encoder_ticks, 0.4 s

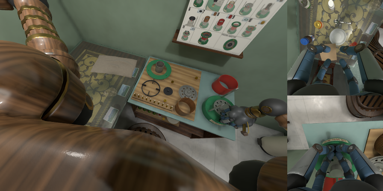R joints 94 83 -111 130 71 -79 -5, 425 -467 864, 0 -1 -100, 72 69 -1, 11, tips 0 -16 179, 16 0 178, 0 15 178, -17 -1 179. L joints 45 99 71 115 -106 -103 -11, -7 732 1211, 0 0 -100, 88 -47 0, 50, tips 0 35 179, 35 0 178, 0 -35 178, -35 0 178. Torso joints 334. Base. Camera 90 23 1556, 39 16 -91, 37 -93 0
3122,2990,786,3522,2851,1146,1988,11,0,-16,179,16,0,178,0,15,178,-17,-1,179,2562,3171,2861,3359,842,878,1918,50,0,35,179,35,0,178,0,-35,178,-35,0,178,334,0,0,2048

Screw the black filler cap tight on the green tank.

3135,2942,791,3509,2824,1117,2175,13,0,-16,179,16,0,178,0,16,179,-16,-1,179,2559,3171,2859,3361,841,878,1919,51,0,35,179,35,0,179,0,-35,179,-35,0,179,333,0,0,2048
